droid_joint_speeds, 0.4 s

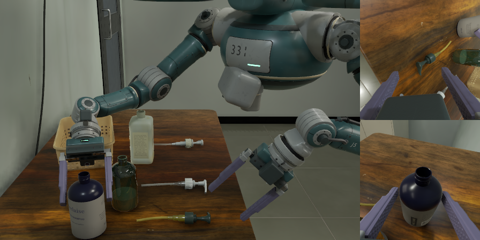R joints 45 16 -18 46 77 -60 109, 529 -99 80, 47 71 -53, 83 -55 0, 80. L joints 1 39 -18 127 52 -70 68, 314 106 69, 37 -53 -76, 38 -66 65, 80. Torso joints 510. Camera 838 476 482, -67 -66 -35, -70 71 0

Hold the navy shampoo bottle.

[0.01, -0.02, 0.00, -0.03, 0.00, 0.02, -0.01, 0.50, 0.00, 0.00, 0.00, 0.00, 0.00, 0.00, 0.00, 0.00, 0.000]
